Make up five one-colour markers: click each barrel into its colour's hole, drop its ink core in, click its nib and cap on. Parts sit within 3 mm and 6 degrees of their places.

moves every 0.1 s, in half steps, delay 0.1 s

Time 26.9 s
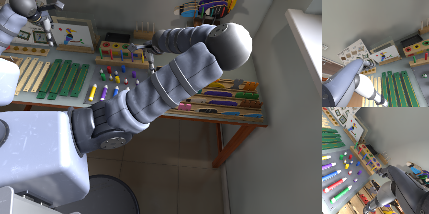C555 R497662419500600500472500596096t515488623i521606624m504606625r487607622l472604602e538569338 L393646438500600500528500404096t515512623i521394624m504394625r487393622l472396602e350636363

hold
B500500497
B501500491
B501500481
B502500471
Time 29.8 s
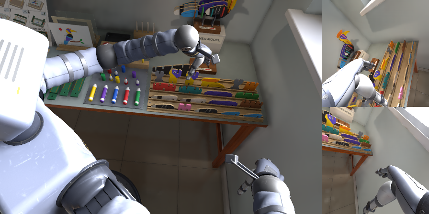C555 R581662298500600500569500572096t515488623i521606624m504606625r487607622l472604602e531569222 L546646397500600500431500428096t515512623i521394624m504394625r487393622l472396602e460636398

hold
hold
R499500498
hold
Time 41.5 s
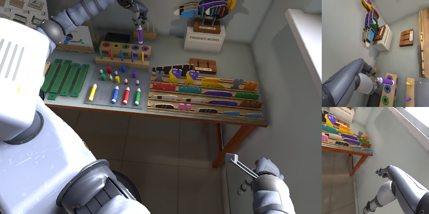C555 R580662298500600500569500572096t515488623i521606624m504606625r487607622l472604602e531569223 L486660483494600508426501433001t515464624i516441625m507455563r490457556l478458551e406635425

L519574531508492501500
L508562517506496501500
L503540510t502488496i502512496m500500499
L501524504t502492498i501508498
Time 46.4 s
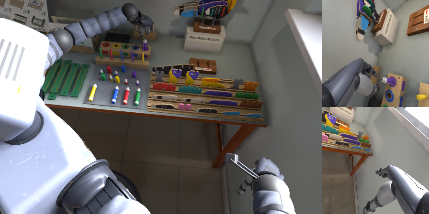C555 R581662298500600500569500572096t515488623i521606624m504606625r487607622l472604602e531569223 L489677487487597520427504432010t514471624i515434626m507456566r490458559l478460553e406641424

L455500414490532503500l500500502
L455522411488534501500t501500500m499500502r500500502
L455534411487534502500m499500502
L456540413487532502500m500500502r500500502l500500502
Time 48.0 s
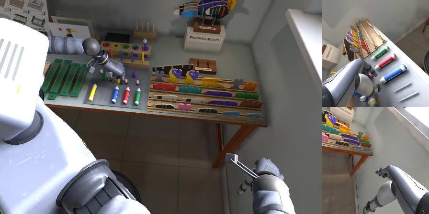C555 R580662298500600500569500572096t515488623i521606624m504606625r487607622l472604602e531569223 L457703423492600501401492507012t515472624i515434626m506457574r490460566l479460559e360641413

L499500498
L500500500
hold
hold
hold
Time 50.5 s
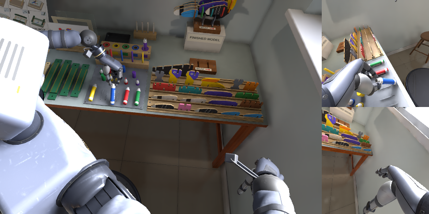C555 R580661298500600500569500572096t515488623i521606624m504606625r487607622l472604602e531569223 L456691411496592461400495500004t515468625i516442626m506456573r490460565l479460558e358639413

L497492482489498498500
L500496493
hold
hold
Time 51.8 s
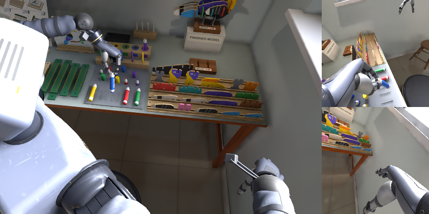C555 R580662298500600500569500572096t515488623i521606624m504606625r487607622l472604602e531569223 L457670415498592460400495494001t515466624i516443625m506456568r491460560l479460555e357634414

L522440586516476505500e530490520
L524450592518474504500m500500497l500499498
L524462598519474506500r499499498
L525472599521472504500
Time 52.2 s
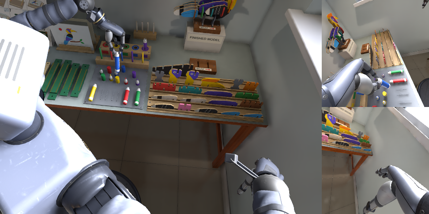C555 R580662298500600500569500572096t515488623i521606624m504606625r487607622l472604602e531569223 L462658434501596471403494475002t515466624i516443625m506456564r491460558l479459552e364632418

L526482601521472504500
L527490602521472504500m500499499r500498499l500499499
L527500602522472506500
L527508602522470506500
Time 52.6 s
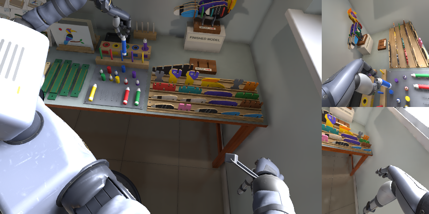C555 R580661298500600500569500572096t515488623i521606624m504606625r487607622l472604602e531569223 L468654457502599486411495455002t515466624i516443625m506455563r490458556l478458551e375632422

L527518602522470506500
L526526601522472506500
L524542595521474504500
L524556585520476503500
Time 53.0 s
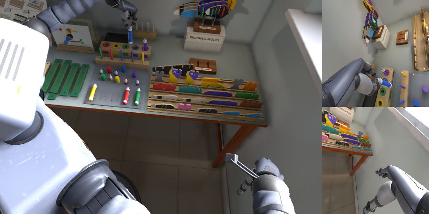C555 R580662298500600500569500572096t515488623i521606624m504606625r487607622l472604602e531569223 L473658479499600500423500437002t515466624i516443625m507455563r490457556l478458551e387633425

L516568561515484504500
L509570536510490503500e518518497
L503556518
L503536510
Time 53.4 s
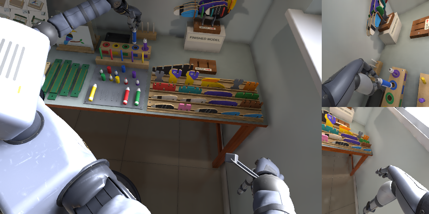C555 R580662298500600500569500572096t515488623i521606624m504606625r487607622l472604602e531569223 L476671490497600508430504429002t515466624i516443625m507455563r490457556l478458551e395636425

L501522504
L500514500
L500506500
hold
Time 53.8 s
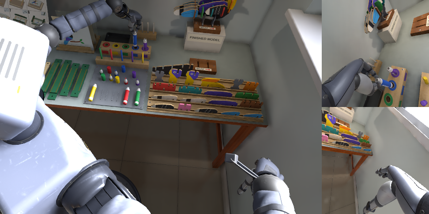C555 R580662298500600500569500572096t515488623i521606624m504606625r487607622l472604602e531569223 L476676491497600509430504429002t515466624i516443625m507455563r490457556l478458551e396638425

L500500500
hold
hold
L498502501499500496500
L498504501497500492500
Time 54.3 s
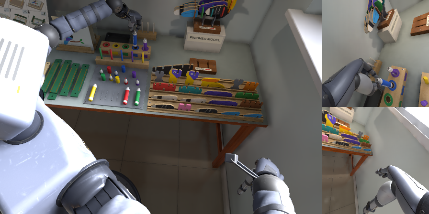C555 R580662298500600500569500572096t515488623i521606624m504606625r487607622l472604602e531569223 L476676492497600509430504429002t515466624i516443625m507455563r490457556l478458551e396638425

L498508501
L498512501
L500518500
L500522500
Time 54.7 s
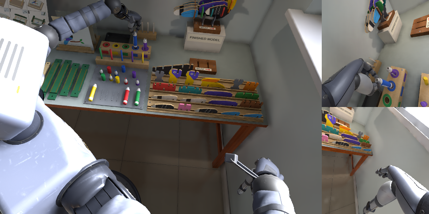C555 R580662298500600500569500572096t515488623i521606624m504606625r487607622l472604602e531569223 L476678492500600508430505429002t515466624i516443625m507455563r490457556l478458551e395640424

L500516500
hold
hold
hold
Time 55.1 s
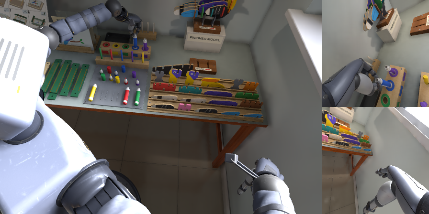C555 R580662298500600500569500572096t515488623i521606624m504606625r487607622l472604602e531569223 L476681492500600508430505429002t515466624i516443625m507455563r490457556l478458551e395640424

hold
L500510500t503485495i503514495
L500520500t503483494i503515494
L499526498
L499528498i502516494
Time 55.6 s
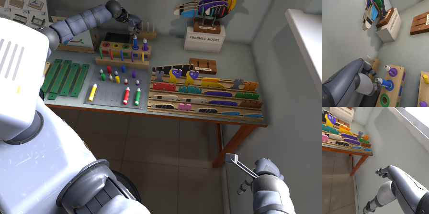C555 R580661298500600500569500572096t515488623i521606624m504606625r487607622l472604602e531569223 L476683492500600508430506429002t515465624i517443625m507455563r490457556l478458551e395642424

L497532500
L496536498
L493542498
L494544499
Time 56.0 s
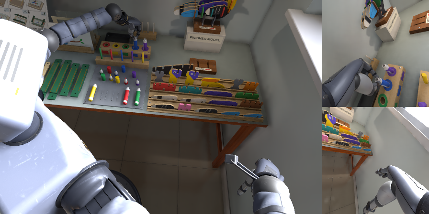C555 R580661298500600500569500572096t515488623i521606624m504606625r487607622l472604602e531569223 L476686491501600508430507429001t515465624i517442626m507455563r490457556l478458551e394643423

L494536499
Lt502486495i502518493
hold
hold
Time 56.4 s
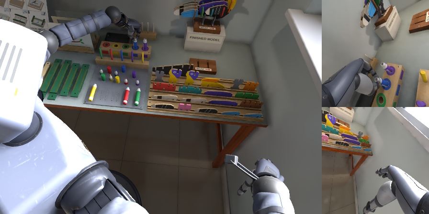C555 R580662298500600500569500572096t515488623i521606624m504606625r487607622l472604602e531569223 L476688491502600509430508429001t514465623i516442625m507455563r490457556l478458551e394644423

L497512502t502489497i502514495
L498496504t501496499i501505499
L501494504t500501500i500499500
L500490500t500501500i500497500
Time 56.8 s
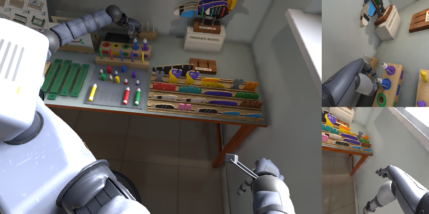C555 R580662298500600500569500572096t515488623i521606624m504606625r487607622l472604602e531569223 L476687492500600508430506429003t514466624i516442626m507455563r490457556l478458551e394643423

L501464492500502500500t500502500i499496500
L501438482500508500500t500503500i499496500
L505446451498518501500t500504500i499494500m500501505r500502504l501502502e478478507
L510472417496528505500t501503500m500501504r500501504l500501503e466486501
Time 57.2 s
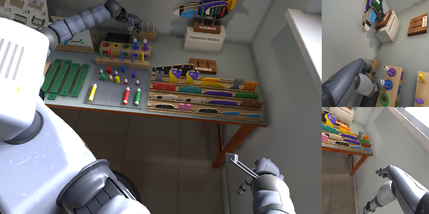C555 R580661298500600500569500572096t515488623i521606624m504606625r487607622l472604602e531569223 L476679489500600508427506431008t514469624i515438626m507455563r490457556l478458551e393641424

L512498400495536506500i500497500m500501507r500502507l501502506
L513518398495538506500t501501501m500500504l500501503
L513534398494536505500m500499504r500500504l501502503
L511542399494536505500m500500502r500500502l500501503
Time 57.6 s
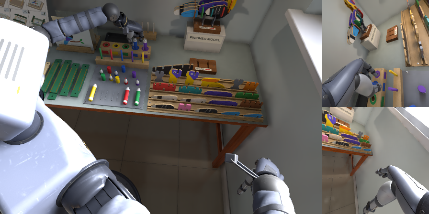C555 R580661298500600500569500572096t515488623i521606624m504606625r487607622l472604602e531569223 L479679468498600505412501452012t515472624i515433626m507456570r490460563l479460556e387640423

L511544402495534504500m500500502r500500502
L512546403495534504500m499500502r500500502
L513548405496534505500l500500501
L513550405495534506500m500500502r500500501
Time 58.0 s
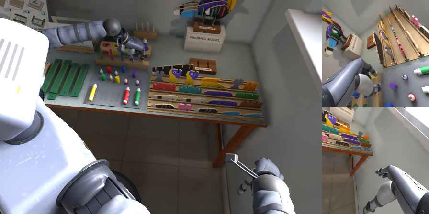C555 R580661298500600500569500572096t515488623i521606624m504606625r487607622l472604602e531569223 L482690444495600503402496479012t515472625i515433626m506456572r490459566l478461559e383645421

L513552405494534505500t500501500
L512550410495532504500
L508544424495526504500
L507534442497520502500
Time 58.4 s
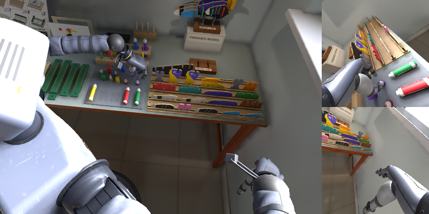C555 R580662298500600500569500572096t515488623i521606624m504606625r487607622l472604602e531569223 L484700425492600501400492502013t515473625i515433626m507456574r490460566l478461559e385650419

L505522466498512501500e507504500
L502512483498506501500
hold
hold
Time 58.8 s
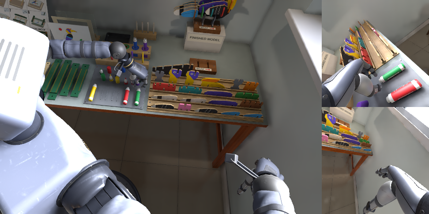C555 R580662298500600500569500572096t515488623i521606624m504606625r487607622l472604602e531569223 L485703421491600501401491508013t515473625i515433626m507456574r490460566l478461559e386651419

hold
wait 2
L502524499
L502544499t500494500i500506500
L500538497
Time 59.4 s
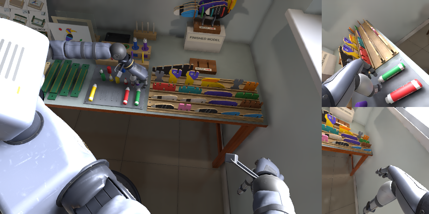C555 R580662298500600500569500572096t515488623i521606624m504606625r487607622l472604602e531569223 L485708420491600501401491508011t515472625i515434626m507456574r490460566l478461559e386653418

L500516500t500494500i501507500
Lt500494500i501507500
Lt500494500i501507500
Lt500498499i500503499
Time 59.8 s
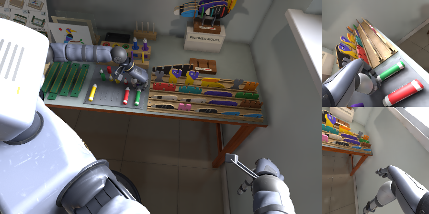C555 R580662298500600500569500572096t515488623i521606624m504606625r487607622l472604602e531569223 L485709420492600501401492507003t515466625i516440627m507456574r490460566l478461559e387653418

Lm500500499r500500499l501500499
hold
L496502501498500501500
L496484501491498502500
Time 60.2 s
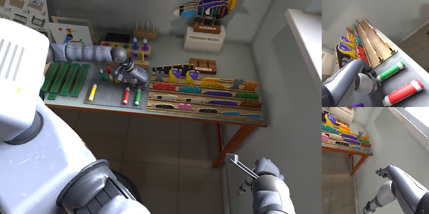C555 R580662298500600500569500572096t515488623i521606624m504606625r487607622l472604602e531569223 L485709420492600500401492508003t515467625i516441626m507456573r490460565l479461559e387653418

L497464500483494500500
L499450496477492500500
L498450487473492501500
L497452480472494499500
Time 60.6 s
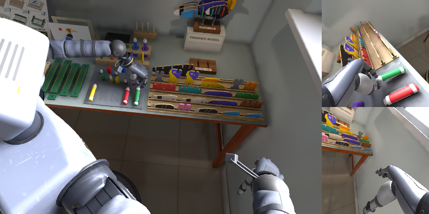C555 R580662298500600500569500572096t515488623i521606624m504606625r487607622l472604602e531569223 L485702419492599487400492504003t515467625i516441626m507456573r490460565l479461558e386652419

L498456474473494498500
L497460470472494496500
L496466465472494496500
L495476466478496497500
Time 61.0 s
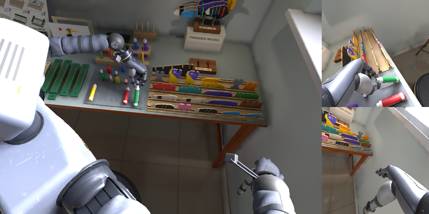C555 R580662298500600500569500572096t515488623i521606624m504606625r487607622l472604602e531569223 L484693412495594467400495501003t515467625i516441626m507456573r490460565l479461558e385650419

L497486472483498498500
L498492484489498498500
L498496491
L500500497
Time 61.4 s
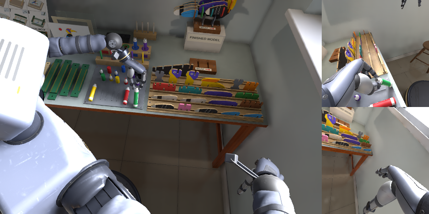C555 R580662298500600500569500572096t515488623i521606624m504606625r487607622l472604602e531569223 L484689407497590457400497500003t515467625i516441626m507456573r490460565l479461558e382651418

hold
hold
hold
Lt501494498i501506498m500501499r500500499l500499499
L500494500t502489497i502511497m500500497r500500497l500499498
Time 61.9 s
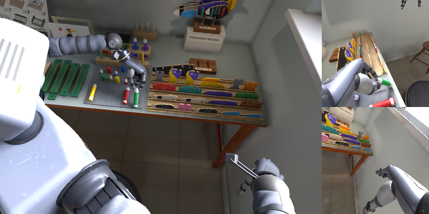C555 R580662298500600500569500572096t515488623i521606624m504606625r487607622l472604602e531569223 L484690407497590457400496500003t515466624i516441626m507456573r490460565l479461558e383651418

L498466501t502485495i502514495l500500497
L498434507500498500500i502514495m500500497r500500497l500500498
L492412523504494502500t502485495m500500497r500500497l501499498
L487408542507490502500m500500497l501499498
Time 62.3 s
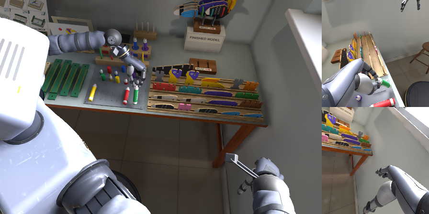C555 R580662298500600500569500572096t515488623i521606624m504606625r487607622l472604602e531569223 L484680408497590457400496499001t515465624i516442626m507456570r490460562l479461556e382646420

L483416563512484503500m500500497r500500497l500499498e488452514
L481430577515478504500e484450512
L476444588516476505500m500500497r500499497l500500498e486460508
L476456594518476504500
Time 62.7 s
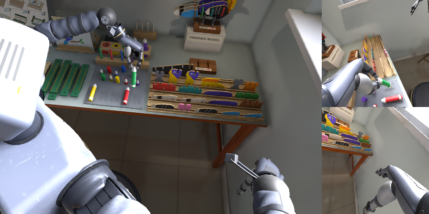C555 R580662298500600500569500572096t515488623i521606624m504606625r487607622l472604602e531569223 L480664422500594466401495485001t515465624i516442626m507456566r490460559l479459553e380637423

L475468599519474506500
L473478601519472506500i503514495m500499498r499499499l500499499
L473486601521472504500
L474492602521472504500
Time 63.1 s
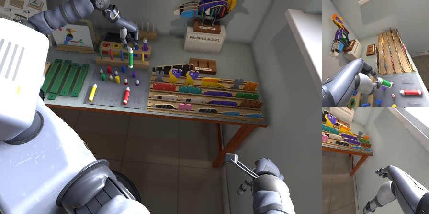C555 R580662298500600500569500572096t515488623i521606624m504606625r487607622l472604602e531569223 L475658441502597477406494468001t515465624i516442626m507455564r490459557l479459552e378633423

L476498604521472504500r500499499
L474506602521472504500
L474514602520472507500
L476522601520474507500
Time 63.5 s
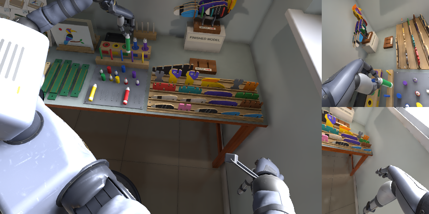C555 R580662298500600500569500572096t515488623i521606624m504606625r487607622l472604602e531569223 L469658467502600494416498446001t515465624i517442626m507455563r490457556l478459551e379632424

L478532597521474504500
L478542590520476503500e512506503
L483554568515482504500e511510502
L491558544510488503500e506512498
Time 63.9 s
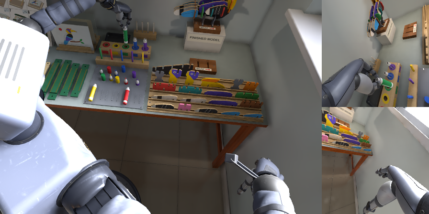C555 R580662298500600500569500572096t515488623i521606624m504606625r487607622l472604602e531569223 L464665487498600507427503432001t515465624i517442626m507455563r490457556l478459551e382633424

L495550524506494501500e503514498
L497532512t503486496e500512497
L498520504
L500514500
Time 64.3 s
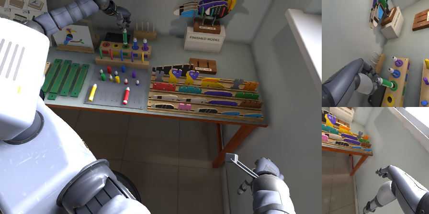C555 R580662298500600500569500572096t515488623i521606624m504606625r487607622l472604602e531569223 L463674492497599510430505429001t515465624i517442626m507455563r490457556l478459551e382635424

hold
hold
L500500500
hold
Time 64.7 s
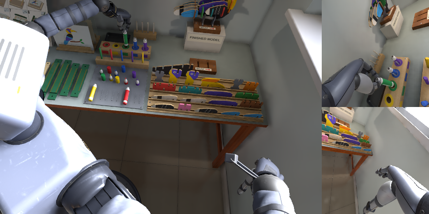C555 R580662298500600500569500572096t515488623i521606624m504606625r487607622l472604602e531569223 L463675493497599511430505429001t516465624i517442626m507455563r490457556l478459551e382636424

hold
L500502500501500502500
L498504501502498503500
L497504500502498503500
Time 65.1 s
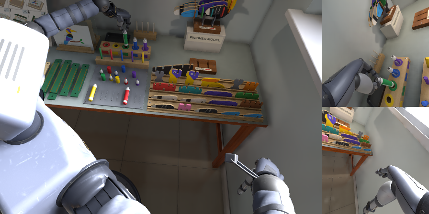C555 R580662298500600500569500572096t515488623i521606624m504606625r487607622l472604602e531569223 L462676493496599511430505429001t516465624i517442626m507455563r490457556l478459551e382636424

L497504500502500503500
L498506501
L500510500
L500518500
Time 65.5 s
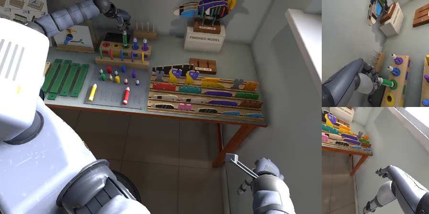C555 R580662298500600500569500572096t515488623i521606624m504606625r487607622l472604602e531569223 L462677493494599513430505429001t516465624i517442626m507455563r490457556l478459551e383636423

L500524500
L500516500
Lt504486495
hold
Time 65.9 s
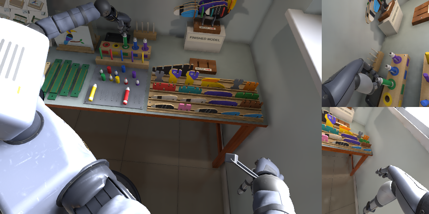C555 R580662298500600500569500572096t515488623i521606624m504606625r487607622l472604602e531569223 L462681493494599512430505429001t516465624i517442626m507455563r490457556l478459551e383638423

hold
L499510498t501484494i501517493
L500520500
L500526500
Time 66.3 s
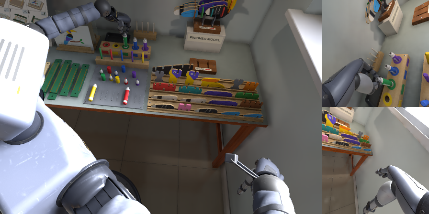C555 R580662298500600500569500572096t515488623i521606624m504606625r487607622l472604602e531569223 L462681493494599513430505429001t518465624i516442626m507455563r490457556l478459551e382638423

L499530498
L496536498
L496536498
L496546498
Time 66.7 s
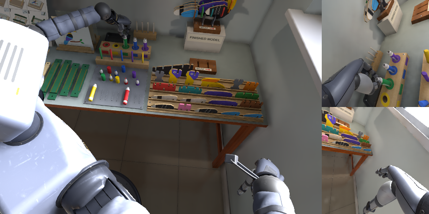C555 R580661298500600500569500572096t515488623i521606624m504606625r487607622l472604602e531569223 L462684492495599513430506429001t518464624i516441626m507455563r490457556l478459551e382639423

L494552499t499484495i503518493
L494550499
hold
hold
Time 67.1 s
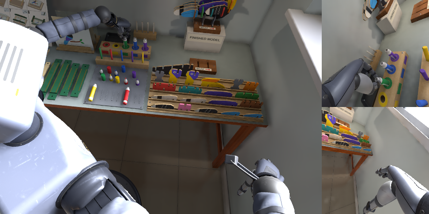C555 R580662298500600500569500572096t515488623i521606624m504606625r487607622l472604602e531569223 L462687492496599514430507429001t516463624i516441626m507455563r490457556l478459551e382641422

L496530501498500504500
hold
hold
L498512501t501489496i503514495
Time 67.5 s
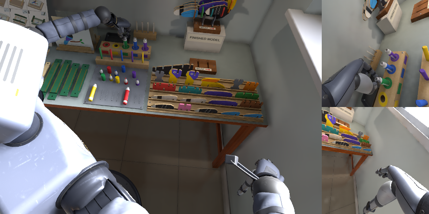C555 R580662298500600500569500572096t515488623i521606624m504606625r487607622l472604602e531569223 L462687492495599514430507429000t516463624i516440626m507455563r490457556l478459551e382641422

L500498503t500496499i501505499
L501494504t500501500i500499500
L501490502t499502500i499498500
L500464497t499503500i499497500
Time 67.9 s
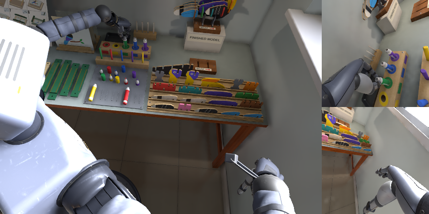C555 R580662298500600500569500572096t515488623i521606624m504606625r487607622l472604602e531569223 L462687493494599513430505429003t517465624i516439626m507455563r490457556l478459551e382640422

L496438491500504500500t499503500i499496500
L482434466498512501500t500505500i500495500m500502503r500500503l500501502
L469446439497522502500t500504500m500501503r500501504l500502505
L460474420495530504500t499503500i500499499m500501507r500502507l500501504
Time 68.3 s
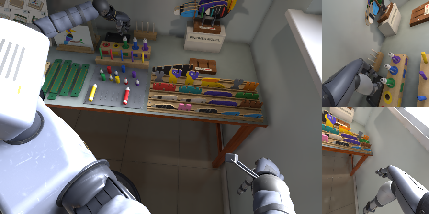C555 R581662298500600500569500572096t515488623i521606624m504606625r487607622l472604602e531569223 L460675488494599513426505433009t516469624i515435626m507456565r490458557l478459552e375635422

L458502411494534505500t499502500m500500504r500501504e422470476
L457524410494534505500r500499503l501500502e423474471
L457532410495532504500m499500502r500500502e427478467
L458540411494532505500r500500502l500500502e435478467
